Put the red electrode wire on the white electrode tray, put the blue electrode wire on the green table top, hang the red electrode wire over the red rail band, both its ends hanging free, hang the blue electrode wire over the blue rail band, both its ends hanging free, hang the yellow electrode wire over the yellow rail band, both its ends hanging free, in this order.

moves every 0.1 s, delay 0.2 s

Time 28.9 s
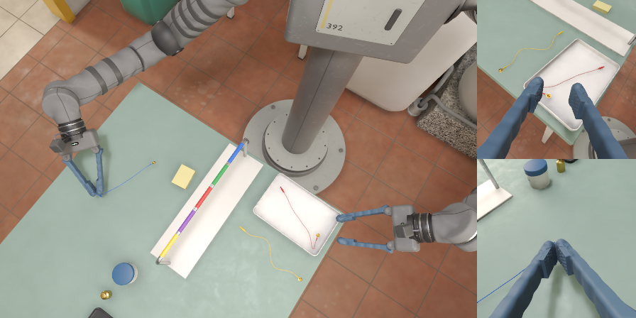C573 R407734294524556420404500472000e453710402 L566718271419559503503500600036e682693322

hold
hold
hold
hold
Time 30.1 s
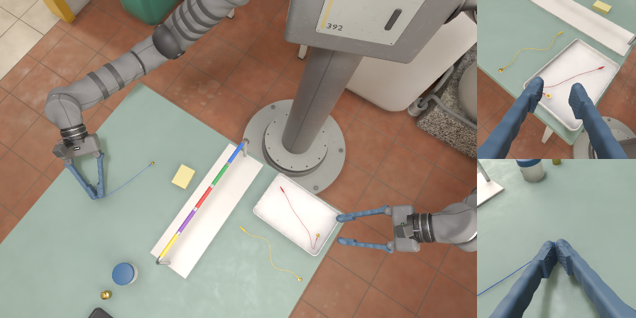C573 R406739294523556420404500472002e454711400 L566718271419559503503500600036e682693322

hold
R500495501
R499486503
R497473508500500500521
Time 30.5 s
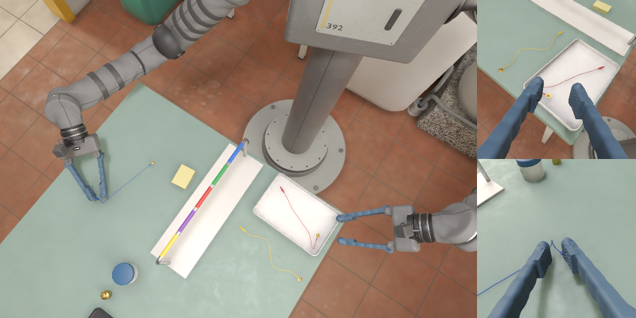C573 R406739294523556420404500472015e454711400 L566718271419559503503500600036e682693322

R495460515e489490514
R494456519e488489516
R495460519e489489514
R497472514
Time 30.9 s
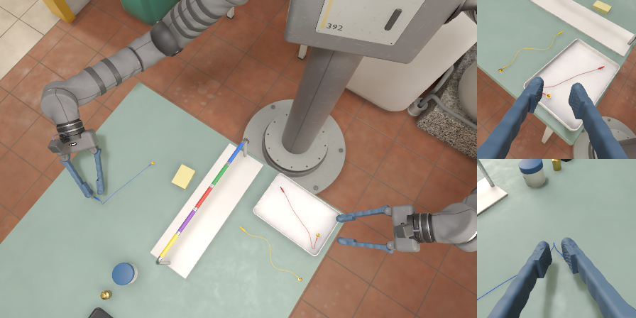C573 R405733296523556420404500473015e452709403 L566718271419559503503500600036e682693322

R498484508
hold
hold
hold
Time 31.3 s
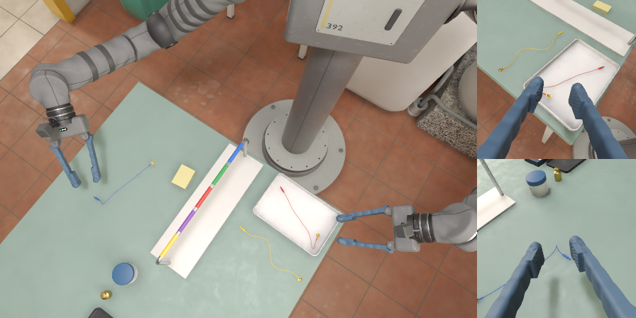C573 R404722301522556420404500473036e449706407 L566718271419559503503500600036e682693322

hold
hold
hold
hold
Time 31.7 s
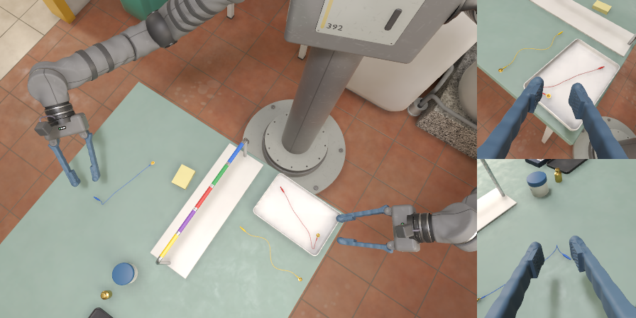C573 R404722301523556420404500472036e449706407 L566718271419559503503500600036e682693322

hold
hold
hold
hold
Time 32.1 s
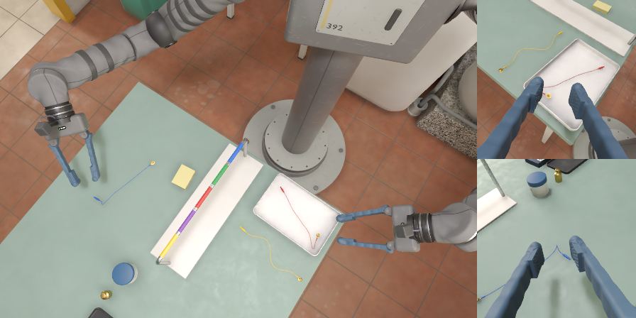C573 R404722301523556420404500472036e449706407 L566718271419559503503500600036e682693322

hold
hold
hold
hold
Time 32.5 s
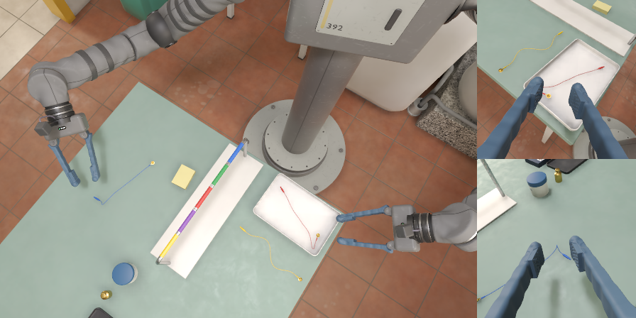C573 R404722301523556420404500472036e449706407 L566718271419559503503500600036e682693322

hold
hold
hold
hold
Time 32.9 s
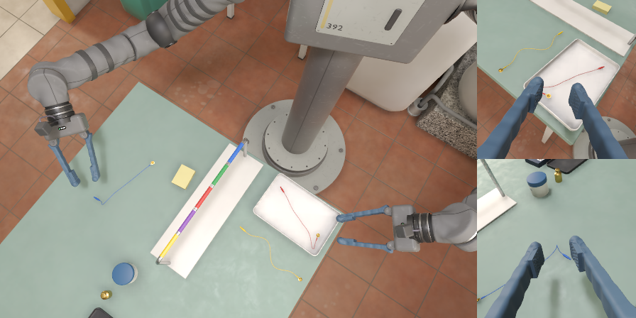C573 R404722301523556420404500472036e449706407 L566718271419559503503500600036e682693322

hold
hold
hold
hold
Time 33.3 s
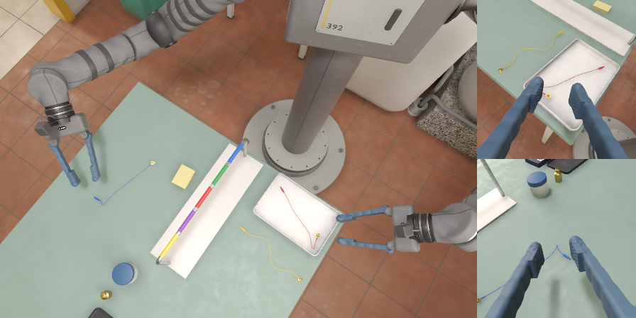C573 R404722301523556420404500472036e449706407 L566718271419559503503500600036e682693322

hold
hold
L500500500500500500492
L499501501500498497500
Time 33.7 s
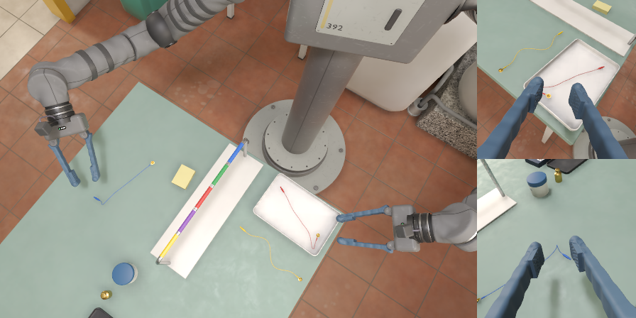C573 R404722301523556420404500472036e449706407 L566718271419559503503500600036e682693322

L497502501500495494500
L494504503500491489500
L491505504501488486500
L490505505501485483500e485495483
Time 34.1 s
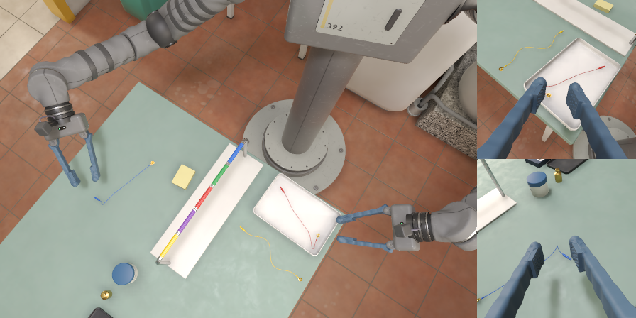C573 R404722301523556420404500472036e449706407 L565718271421561501502500600028e682693321

L489505505502484481500
L490505504502483480500
L490505504503483480500
L490505505504483481500
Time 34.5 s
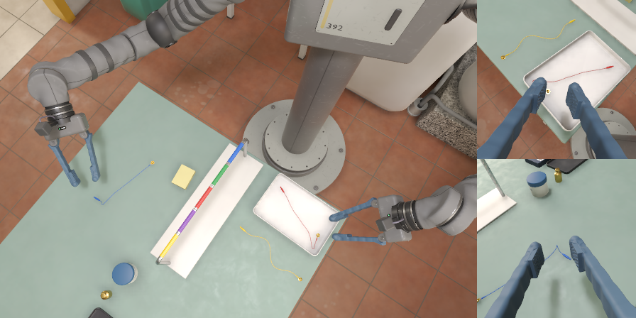C573 R404722301523556420404500472036e449706407 L562720272432573492488499599028e678691317

L490505506505483481500
L489505507506483481500
L489505507507483481500e457471465
L489505507508483481500e457462463
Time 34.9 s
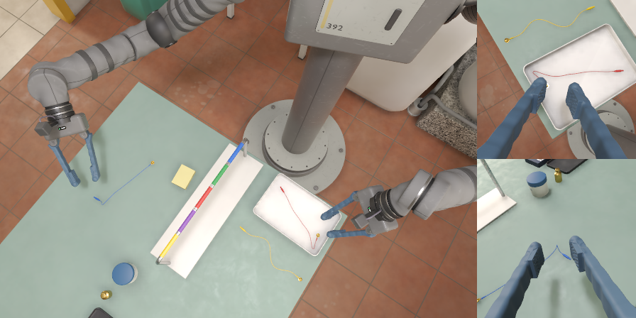C573 R404722301523556420404500473036e449706407 L559722274451586485470499595028e668688308

L490505507509483481500e457455464
L490505507509484482500e456454468
L491505507510484483500e455457473
L491504507511484484500e454466480
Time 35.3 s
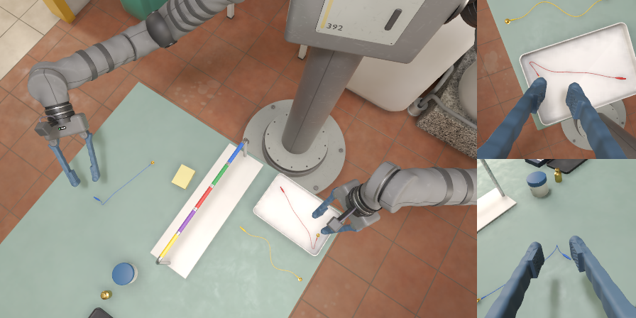C573 R404722301523556420404500473036e449706407 L555724276472595486453499588028e655678297

L491504507511484485500
L492503507510487487500
L493502506508490490500
hold
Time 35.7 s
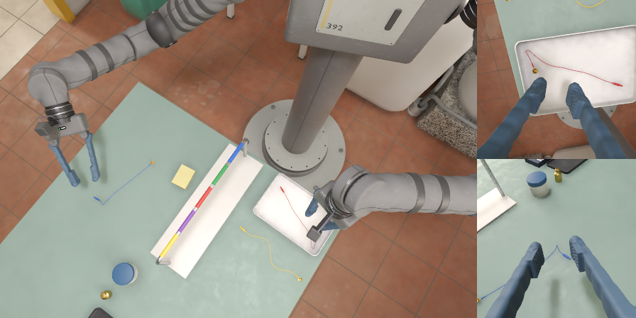C573 R404722301523556420404500473036e449706407 L553725278491599493438500578028e641666289

hold
hold
hold
hold
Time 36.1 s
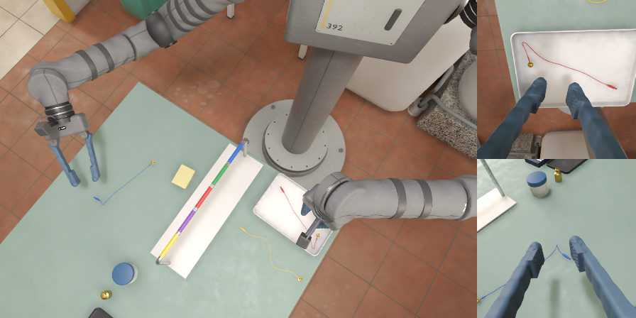C573 R404722301523556420404500472036e449706407 L551726280500600500431500573028e634664288

L497504503500502500500
L493508507500505500500
L487516514500511500500
L482521519500515500500
L478526523500518500500
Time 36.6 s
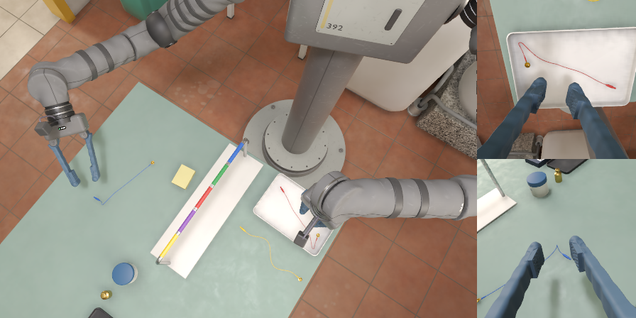C573 R404722301523556420404500472036e449706407 L550727281500600500433500574028e633665288

L476528524500520500500
L478528522500518500500
L482525518500515501500
L489521512500509501500
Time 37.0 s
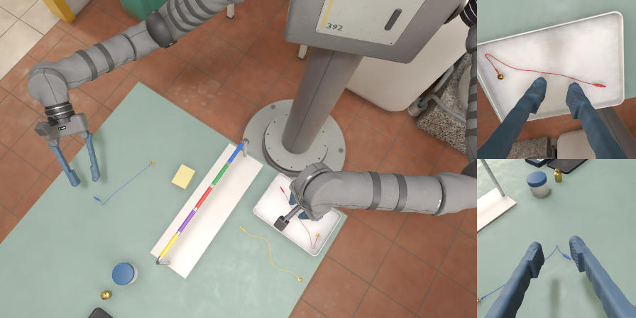C573 R404722301523556420404500473036e449706407 L543735288501600500449500586028e627668289

L495517506
L498511503500502500500
L499506501
hold
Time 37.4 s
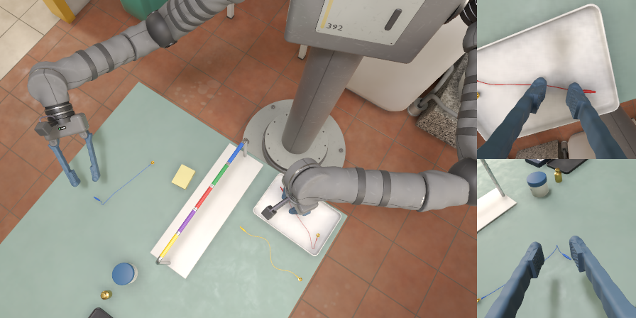C573 R404722301523556420404500472036e449706407 L539742291500600500458500591028e623671291

L500503500500500500490
L500503500500500500490
L500503500500500500490
hold
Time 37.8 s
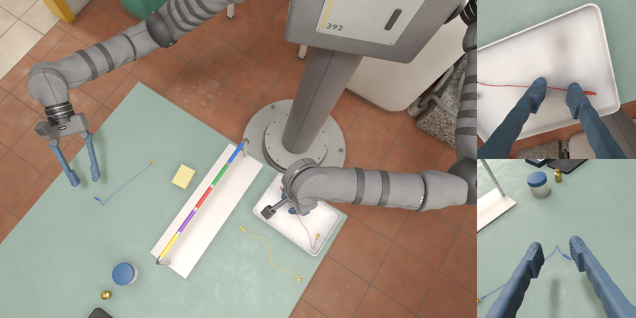C573 R404722301523556420404500472036e449706407 L539742291500600500458500591028e622672291

L500502500500500500490
L500502500500500500491
L500501500500500500495
hold
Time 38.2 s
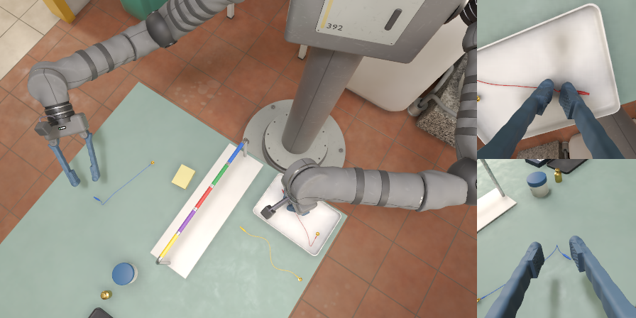C573 R404722301523556420404500472036e449706407 L539742292500600500458500591009e622672291

hold
hold
hold
hold
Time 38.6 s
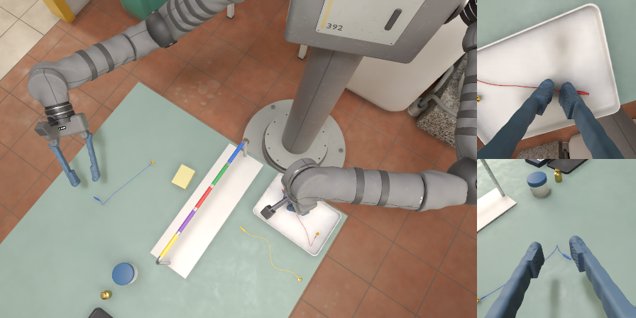C573 R404722301523556420404500472036e449706407 L539742292500600500459500591007e622672291

hold
hold
hold
hold
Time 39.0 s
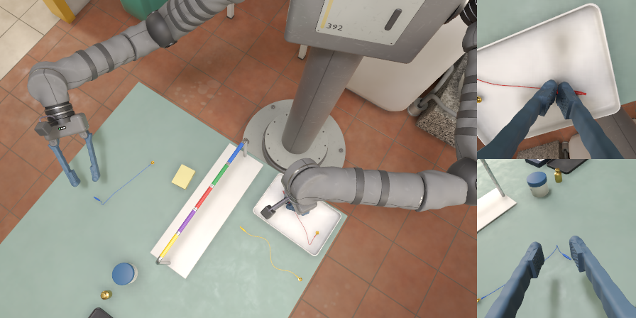C573 R404722301523556420404500472036e449706407 L539743292500600500458500591001e622672291

hold
hold
hold
hold
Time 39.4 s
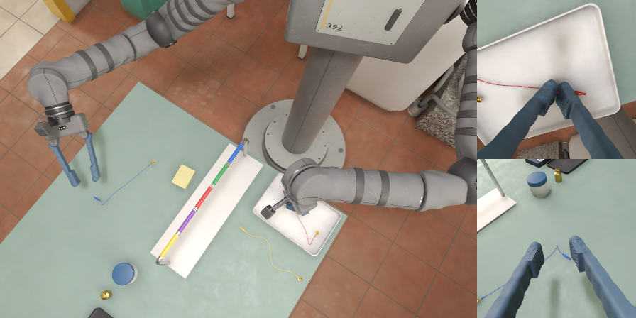C573 R404722301523556420404500472036e449706407 L539742292500600500458500591001e622672291

hold
hold
hold
hold
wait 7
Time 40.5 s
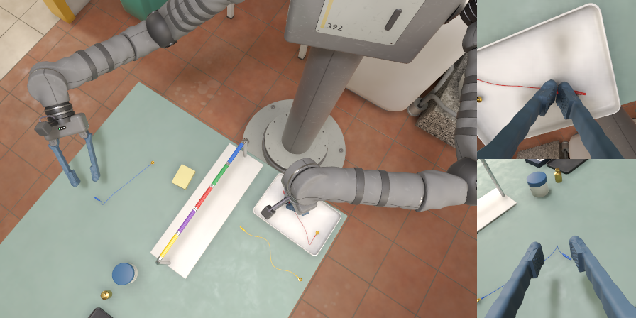C573 R404722301523556420404500472036e449706407 L539742292500600500458500591001e622672291

hold
hold
hold
hold
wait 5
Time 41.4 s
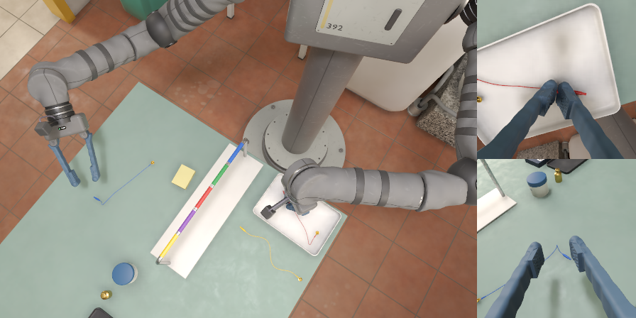C573 R404722301523556420404500472036e449706407 L539742292500600500458500591001e622672291

hold
hold
hold
hold
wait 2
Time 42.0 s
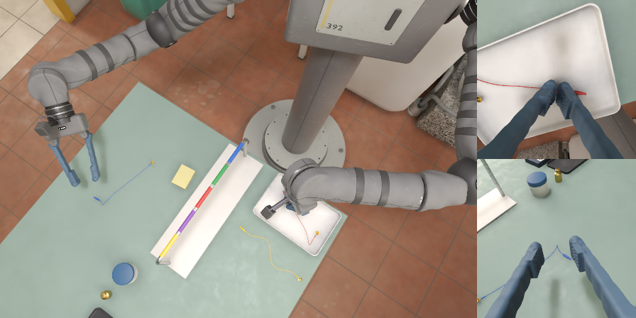C573 R404722301523556420404500472036e449706407 L539742292500600500458500591001e622672291

hold
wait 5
L500499500
L499496500500501501500
L496484499499502503500
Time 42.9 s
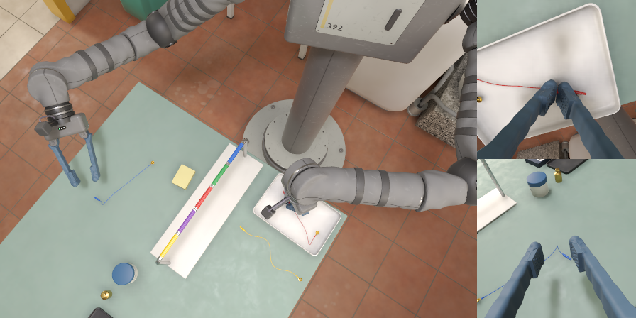C573 R404722301523556420404500472036e449706407 L539742292500600500458500591001e622672291

L493469498498504506500
L490452498496506509500e510482493
L487440497496509511500e511478492
L483432496495511513500
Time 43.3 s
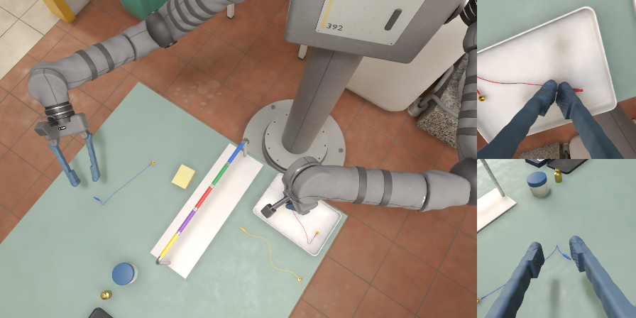C573 R404722301523556420404500472036e449706407 L538739291498600499460500592001e623670290

L479429496495513516500
L475429495495513518500
L472430494496514519500
L467431493497514519500
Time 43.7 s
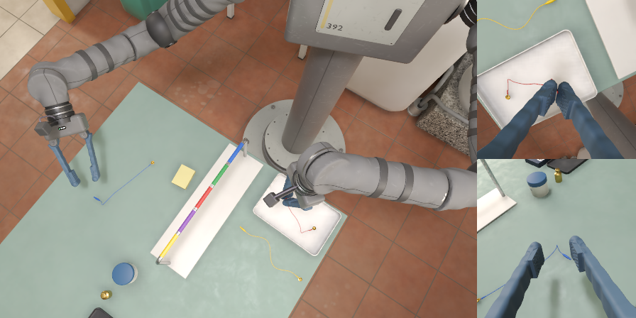C573 R404722301523556420404500472036e449706407 L533719290484599495470500595001e627663288

L463432493497515520500e497490498
L459435492498515520500e492494499
L456437492498515520500e487497500
L454439492499514520500e482498501
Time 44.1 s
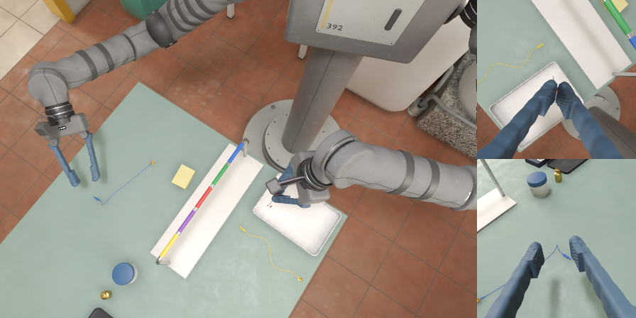C573 R404722301523556420404500472036e449706407 L524697288464593495485500599001e628657286

L452440492500514520500
L450441493501514520500
L448442495502514521500
L446446501502514521500
